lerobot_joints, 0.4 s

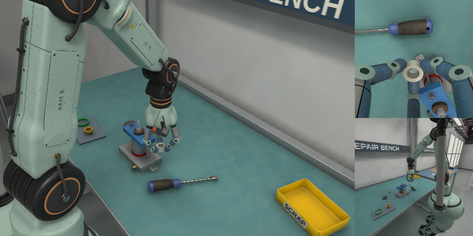R joints -10 3 129 -2 41 -106, 327 62 998, -1 0 -100, -46 89 1, 22, tips 0 -20 146, 16 9 146, -16 9 145. Torso joints 278. Base. Camera -145 -513 1591, 57 61 -55, 74 -67 3
{"j1.pos": -10.2, "j2.pos": 2.6, "j3.pos": 128.8, "j4.pos": -1.6, "j5.pos": 41.3, "j6.pos": -105.8, "grip.pos": 16, "thumb_x.pos": 0.0, "thumb_y.pos": -20.1, "thumb_z.pos": 146.0, "index_x.pos": 16.2, "index_y.pos": 8.9, "index_z.pos": 146.1, "middle_x.pos": -16.2, "middle_y.pos": 8.9, "middle_z.pos": 145.4, "t1.pos": 277.5, "forward.pos": 0.0, "left.pos": 0.0, "turn_left.pos": 0.0}

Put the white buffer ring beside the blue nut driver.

{"j1.pos": 3.8, "j2.pos": 6.7, "j3.pos": 133.6, "j4.pos": 0.5, "j5.pos": 32.2, "j6.pos": -121.3, "grip.pos": 5, "thumb_x.pos": 0.0, "thumb_y.pos": -10.1, "thumb_z.pos": 141.1, "index_x.pos": 4.2, "index_y.pos": 0.5, "index_z.pos": 139.8, "middle_x.pos": -5.9, "middle_y.pos": 3.0, "middle_z.pos": 140.6, "t1.pos": 277.5, "forward.pos": 0.0, "left.pos": 0.0, "turn_left.pos": 0.0}
